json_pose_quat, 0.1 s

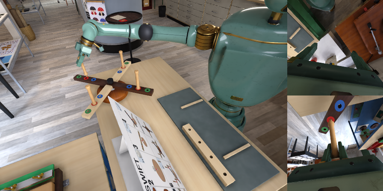R 409 -860 186, 47 -36 -81, 61 79 0, 20. L 420 326 278, 0 0 -100, 0 100 0, 110. Base. Camera 909 -167 625, -63 -36 -69, -45 89 -5
{"right": {"position": [0.409, -0.860, 0.186], "rotation": [0.295, 0.307, 0.899, -0.102], "gripper": 0.020}, "left": {"position": [0.420, 0.326, 0.278], "rotation": [0.000, -0.001, 1.000, 0.000], "gripper": 0.110}, "base": [0.000, 0.000, 0.000]}

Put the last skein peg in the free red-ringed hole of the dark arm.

{"right": {"position": [0.411, -0.861, 0.185], "gripper": 0.000}}
